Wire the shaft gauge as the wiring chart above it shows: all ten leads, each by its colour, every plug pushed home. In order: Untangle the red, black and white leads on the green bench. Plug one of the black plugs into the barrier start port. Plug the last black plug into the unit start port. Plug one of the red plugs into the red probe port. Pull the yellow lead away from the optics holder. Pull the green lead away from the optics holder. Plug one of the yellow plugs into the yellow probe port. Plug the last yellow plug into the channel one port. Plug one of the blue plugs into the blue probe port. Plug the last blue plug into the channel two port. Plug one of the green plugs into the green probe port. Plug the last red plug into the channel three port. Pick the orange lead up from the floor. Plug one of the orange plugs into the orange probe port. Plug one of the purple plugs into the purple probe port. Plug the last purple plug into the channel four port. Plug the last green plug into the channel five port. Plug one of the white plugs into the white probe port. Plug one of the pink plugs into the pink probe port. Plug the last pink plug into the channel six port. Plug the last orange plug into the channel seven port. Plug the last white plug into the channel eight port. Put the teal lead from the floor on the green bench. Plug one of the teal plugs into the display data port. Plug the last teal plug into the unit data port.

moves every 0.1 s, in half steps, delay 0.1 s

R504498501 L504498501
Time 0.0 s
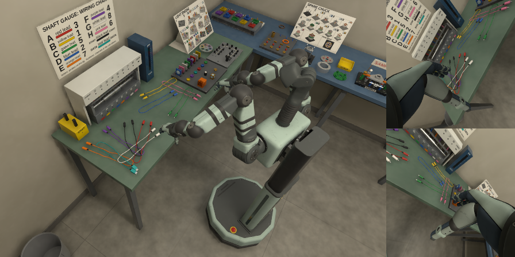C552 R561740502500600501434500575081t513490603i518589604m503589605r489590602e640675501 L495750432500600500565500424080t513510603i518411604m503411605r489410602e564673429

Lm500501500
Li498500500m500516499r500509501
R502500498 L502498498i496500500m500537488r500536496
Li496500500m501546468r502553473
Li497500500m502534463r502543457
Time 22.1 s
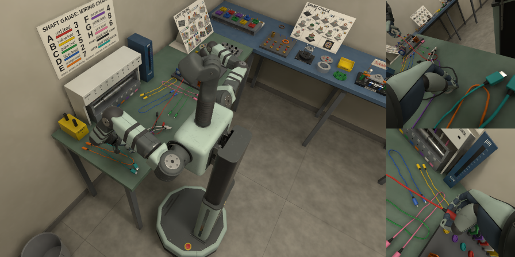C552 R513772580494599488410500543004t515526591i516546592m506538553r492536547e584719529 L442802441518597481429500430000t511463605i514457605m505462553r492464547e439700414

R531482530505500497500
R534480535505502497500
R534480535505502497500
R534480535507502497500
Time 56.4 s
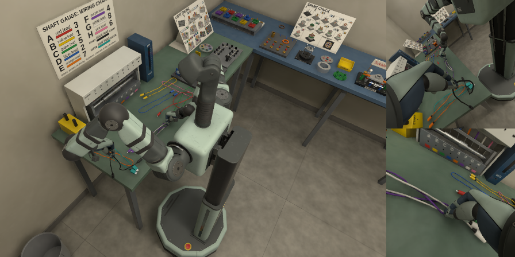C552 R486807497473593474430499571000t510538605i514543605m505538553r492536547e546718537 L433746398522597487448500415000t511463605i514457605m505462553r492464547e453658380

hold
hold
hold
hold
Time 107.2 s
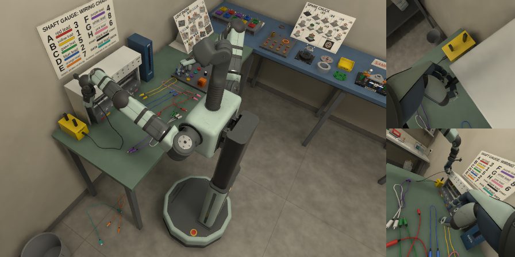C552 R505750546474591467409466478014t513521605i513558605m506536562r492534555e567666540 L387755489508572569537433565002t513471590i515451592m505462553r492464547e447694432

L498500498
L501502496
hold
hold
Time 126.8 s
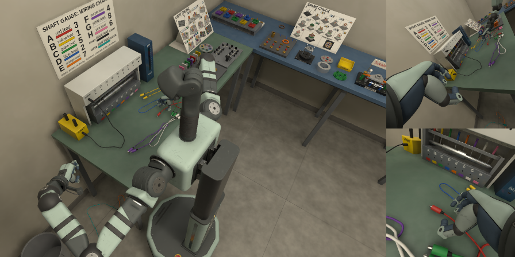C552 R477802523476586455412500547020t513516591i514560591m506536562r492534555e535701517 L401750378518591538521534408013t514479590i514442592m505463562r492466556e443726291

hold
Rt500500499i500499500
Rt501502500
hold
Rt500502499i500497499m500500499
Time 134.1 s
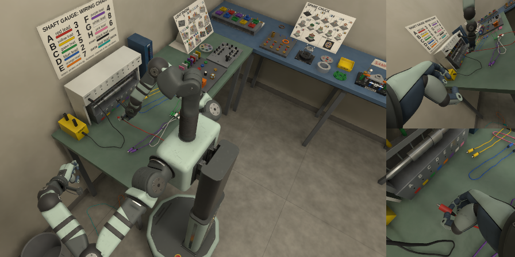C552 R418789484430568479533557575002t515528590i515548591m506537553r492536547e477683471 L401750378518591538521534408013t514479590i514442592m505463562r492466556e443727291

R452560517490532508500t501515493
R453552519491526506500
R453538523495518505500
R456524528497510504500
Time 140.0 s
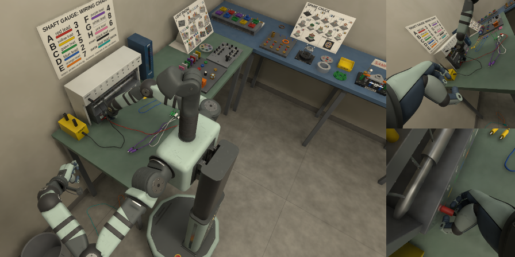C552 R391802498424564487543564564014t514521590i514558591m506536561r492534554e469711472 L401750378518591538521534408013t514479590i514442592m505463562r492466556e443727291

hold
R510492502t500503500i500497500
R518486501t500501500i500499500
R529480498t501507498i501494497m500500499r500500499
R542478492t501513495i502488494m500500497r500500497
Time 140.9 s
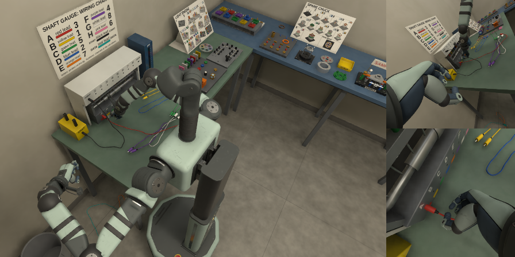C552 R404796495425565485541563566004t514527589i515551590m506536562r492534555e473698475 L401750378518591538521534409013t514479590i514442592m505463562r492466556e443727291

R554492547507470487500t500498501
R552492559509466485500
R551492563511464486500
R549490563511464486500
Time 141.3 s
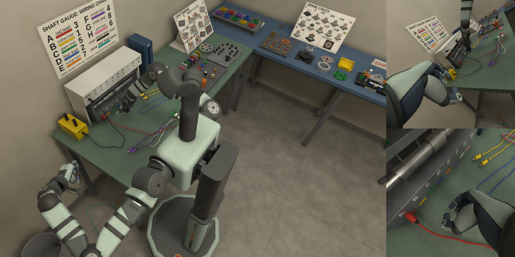C552 R416794507438574473529553579007t514525591i515554592m505537563r492534556e478691481 L401750378518591538521534408013t514479590i514442592m505463562r492466556e443726291

R551492561511464486500
R549492561513464488500
R551492561514464489500
R549492561514464489500
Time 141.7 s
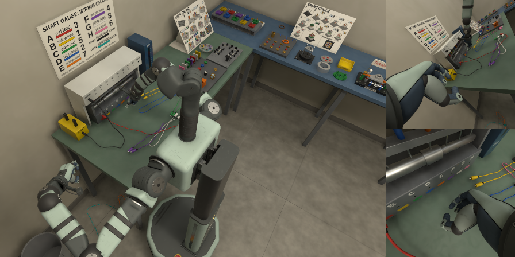C552 R426793519453582466512544589008t514525591i515554592m505537563r492534556e483689486 L401750378518591538521534408013t514479590i514442592m505463562r492466556e443727291

R549492563514464491500
R549492561514464491500
R551492561516464493500
R548492556516466493500
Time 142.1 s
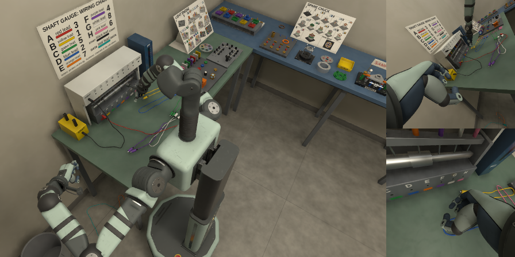C552 R435792530467587465494535593008t514525591i515554592m505537563r492534556e486688489 L401750378518591538521534408013t514479590i514442592m505463562r492466556e443727291

R540494547513472494500
R530496534511480496500
R519498518506488499500
R507498505
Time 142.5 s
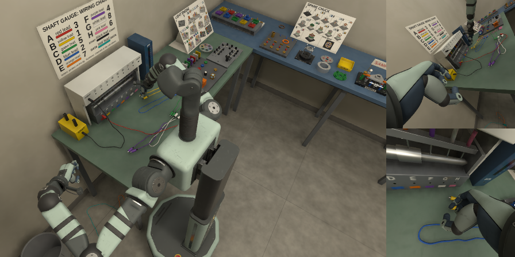C552 R442791539476592468478527594008t514525591i515554592m505537563r492534556e489689493 L401750378518591538521534408013t514479590i514442592m505463562r492466556e443727291

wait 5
R502500498
hold
hold
hold
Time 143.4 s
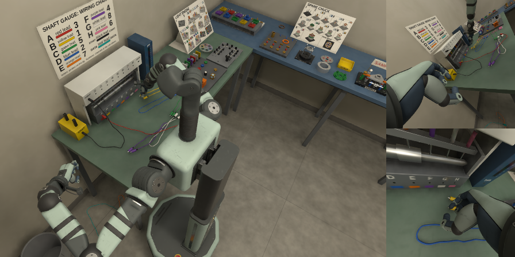C552 R442791539476592468477526594008t514525591i515554592m505537563r492534556e489689493 L401750378518591538521534408013t514479590i514442592m505463562r492466556e443727291

B500496500
B501485500
R504500503 B501469501
B502455501
B502446501
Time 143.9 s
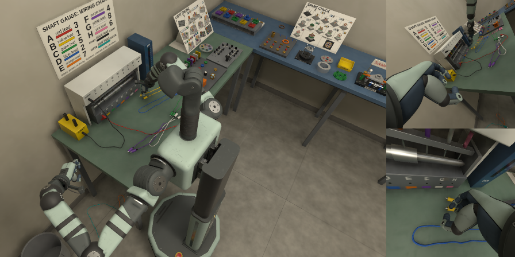C552 R445791545476592468476526594008t514525591i515554592m505537563r492534556e495689503 L404751383518590539522535409013t514479590i514442592m505463562r492466556e449726301

B502443501
B502445502
B501454501
B501468501
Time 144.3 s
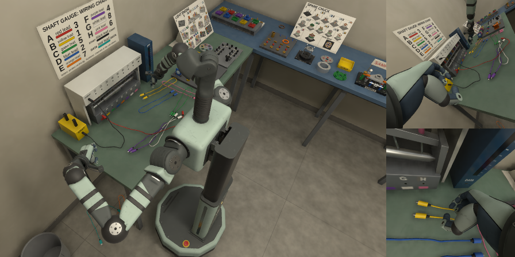C552 R458792567476591467476527593008t514525591i515554592m505537563r492534556e505689522 L417750405518591538522534408013t514479590i514442592m505463562r492466556e460727320

B500485500
hold
hold
hold
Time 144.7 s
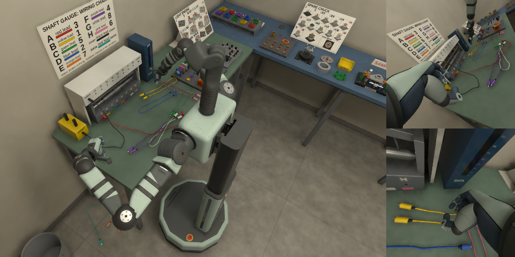C552 R460791571476592468476527593008t514525591i515554592m505537563r492534556e507689525 L420750410518591538522534409013t514479590i514442592m505463562r492466556e462727323

hold
hold
hold
hold
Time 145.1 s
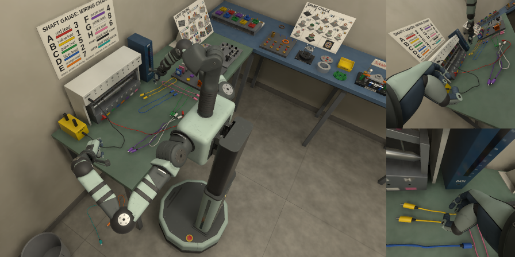C552 R460791571476592468476526593008t514525591i515554592m505537563r492534556e507689525 L419750409518591538522534409013t514479590i514442592m505463562r492466556e462726323

hold
R517498516504494499500
R535498538507486497500
R557496562511478498500
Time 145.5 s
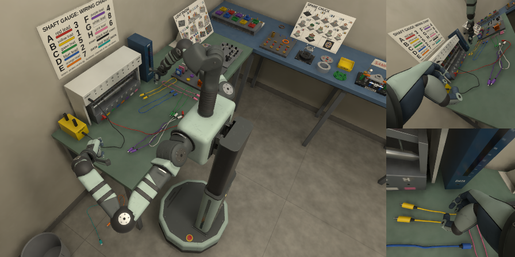C552 R461791572477592468475526593008t514525591i515554592m505537563r492534556e508689526 L419750409518591538522534409013t514479590i514442592m505463562r492466556e462727323

R569496577513472498500
R573496584515470499500
R572496579515470497500
R561496565516468499500
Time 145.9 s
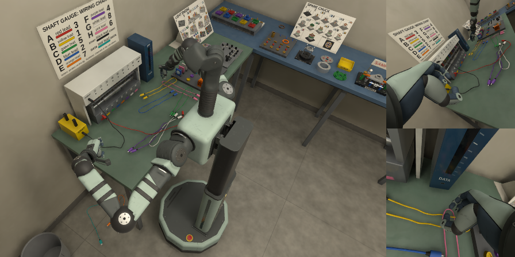C552 R473791587484595473458518589008t514525591i515554592m505537563r492534556e515692533 L420750409518591538522534409013t514479590i514442592m505463562r492466556e462727323

R547496550516466499500
R532496535518464501500
R522500521518464501500
R514508511516470503500
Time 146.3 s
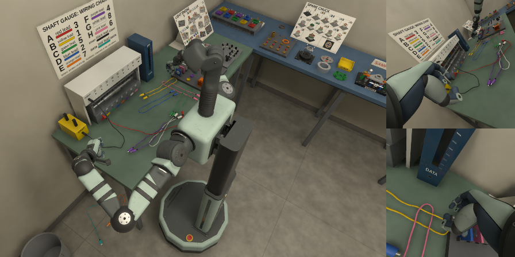C552 R483790599490598481438508578008t514525591i515554592m505537563r492534556e522697540 L420750409518591538522534409013t514479590i514442592m505463562r492466556e462727323

R511518508514476503500
R506526503508484502500
R502528498504492501500
R500520498
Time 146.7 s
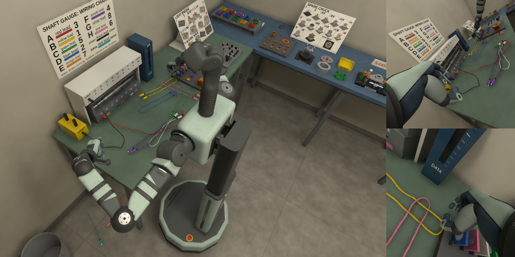C552 R485795601491599489424500565008t514525591i515554592m505537563r492534556e524704542 L420750409518591538522534409013t514479590i514442592m505463562r492466556e462726323

hold
hold
hold
hold
hold
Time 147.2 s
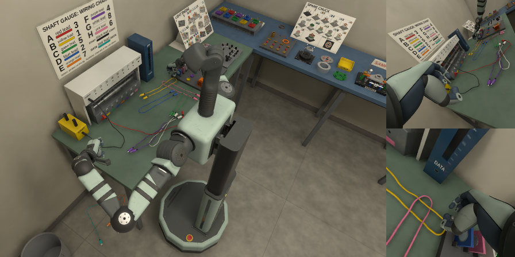C552 R485797601491599490424500565008t514525591i515554592m505537563r492534556e524705543 L420750409518591538522534409013t514479590i514442592m505463562r492466556e462726323

Rt500497503i499504504
Rt500488511i497515512
R502498498t500476513i498527512
Rt500473509i499526506
Rt500478503i501519500
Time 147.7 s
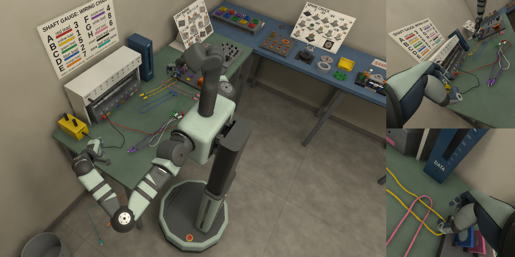C552 R485797601491599490424500565043t514503604i512580605m505537563r492534556e524705543 L419750409518591538522534409013t514479590i514442592m505463562r492466556e462726323

Rt499488500
Rt498494498
hold
Rt499504501i500498501
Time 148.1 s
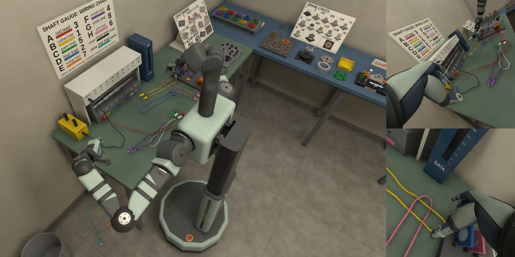C552 R485797601491599490424500565060t513491603i513589604m505537563r492534556e524705543 L419750409518591538522534409013t514479590i514442592m505463562r492466556e462726323

Rt500508501i500495501
Rt500511501i500492501
Rt500512500i500491500
Rt500511500i500491500
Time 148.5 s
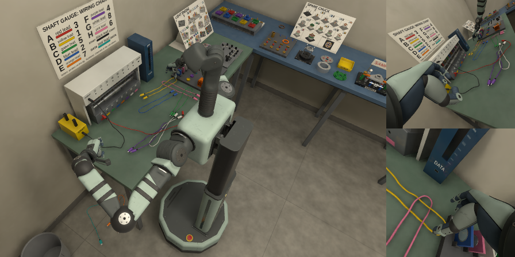C552 R485797601491599490424500565047t513500604i513582605m505537563r492534556e524705543 L420750409518591538522534409013t514479590i514442592m505463562r492466556e462726323

Rt500511500i500490500
Rt500511500i500490500
Rt500511500i500489500
Rt500509500i500489500
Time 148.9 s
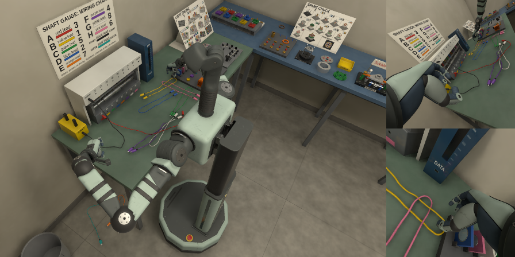C552 R485797601491599490424500565024t513515604i513567605m505537563r492534556e524705543 L419750409518591538522534409013t514479590i514442592m505463562r492466556e462726323

Rt500508500i500489500
Rt500508500i500489500
Rt500502499i500497499
Rt501513496i501487496m501500498r500500498
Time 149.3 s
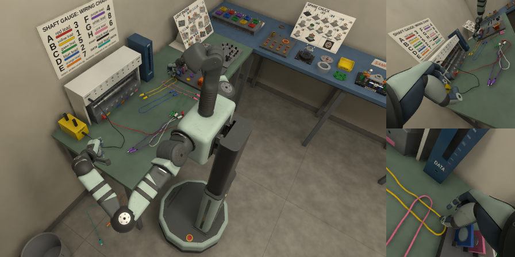C552 R485797601491599490424500565010t513524604i513555605m505537563r492534556e524705543 L419750409518591538522534409013t514479590i514442592m505463562r492466556e462726323

Rt500501500i500499500m501500500r500501500
Rt499500501i499500501r500500501
Rt500500501i500500501r500500501
Rt501515495i502486495m500500498r500500498
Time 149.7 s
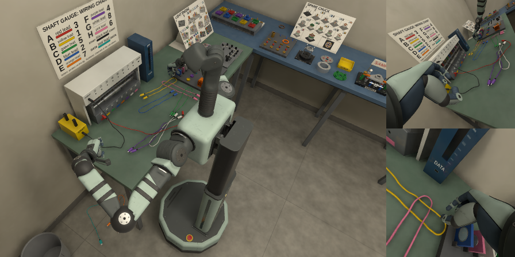C552 R485797601491599490424500565006t513526604i513553605m506537562r492534556e524705543 L419750409518591538522534409013t514479590i514442592m505463562r492466556e462726323

Rt500499501i500500501m499500500r500500499
Rr500500501
Rr500500501
Rt500497500
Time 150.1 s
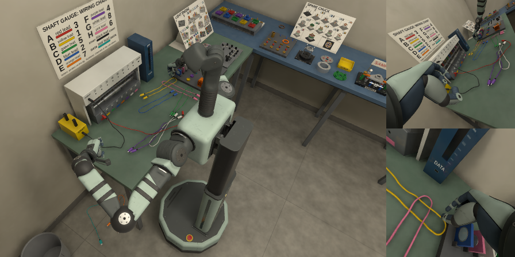C552 R485797601491599490424500565003t513528605i513551605m505537562r492534555e524705543 L419750409518591538522534409013t514479590i514442592m505463562r492466556e462726323

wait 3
R500500498
R496510499502500498500
R492522500
R490532500504502499500
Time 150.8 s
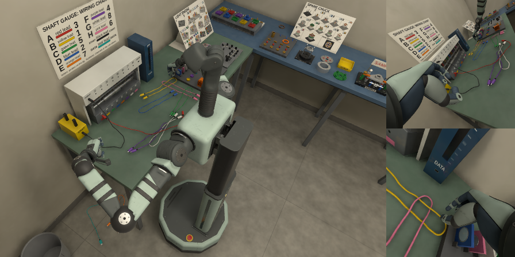C552 R485798601492599490424500565005t513526604i513552606m505537562r492534555e523707542 L420750409518591538522534409013t514479590i514442592m505463562r492466556e462726323

R492534500505502497500
R496530499
R500526498
R504522499
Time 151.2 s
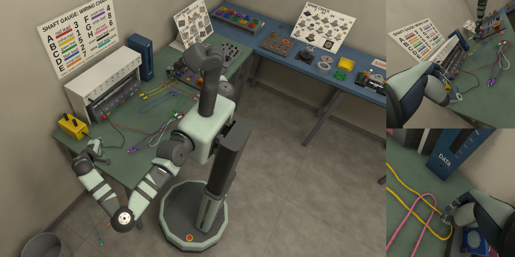C552 R483805601493599492425500566005t513526604i513552606m505537562r492534555e522712542 L419750409518591538522534409013t514479590i514442592m505463562r492466556e462726323

R502516498
R502508498
hold
hold
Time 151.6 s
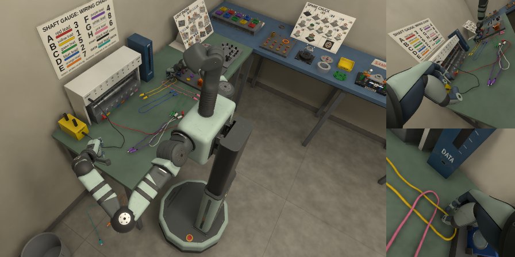C552 R483807601493599493425499566005t513526604i513551605m505537562r492534555e522714542 L420750409518591538522534409013t514479590i514442592m505463562r492466556e462726323

Ri499502500
Rt500501500i500499500
Rt500504500i500496500
hold
Rt500504500i501495500
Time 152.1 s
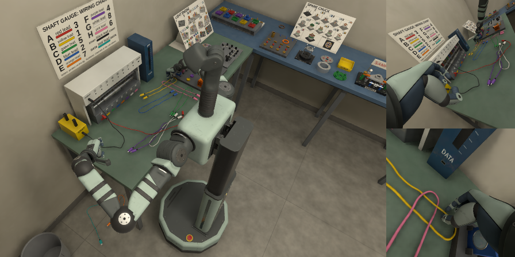C552 R483807602493599493425499566003t513528604i513550606m505537562r492534555e522714542 L419750409518591538522534409013t514479590i514442592m505463562r492466556e462726323

R505506497t500504500i501494500
Rt500504500i501494499
Rt500504500i501492498
Rt500504500i501492498
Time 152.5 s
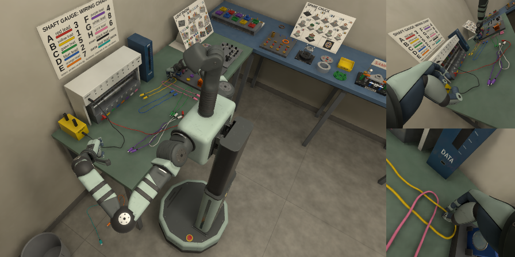C552 R482807602492599493425499566000t513533604i514546606m505537562r492534555e522714542 L419750409518591538522534409013t514479590i514442592m505463562r492466556e462726323

R505504497t500504500i501494499
Rt500505500i501493498
R505502497t500504499i501494498
R505496497t500510496i502487495m500500498r500500499
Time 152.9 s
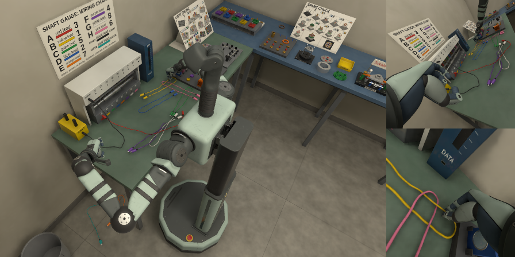C552 R482807602493599493425499566000t513534605i514546606m505537562r492534555e522714542 L420750409518591538522534409013t514479590i514442592m505463562r492466556e462726323

R504488499t502517493i504480492m500500497r500500497
R502474500t502520492i504479491
R502460498498500502500m501500497r500500498
R502440498r500500498
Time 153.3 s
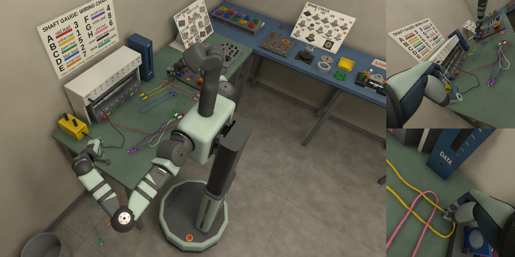C552 R483802601493599492425500566000t513532605i514542605m505537559r492534552e522710542 L419750409518591538522534409013t514479590i514442592m505463562r492466556e462726323

R504426499t501519493i503484493m500500497r500500498
R500418498498498502500t501514495i502489495r500500498
R502418498t501512496i502490496m500500497r500500498
R504418501498498502500r500500498
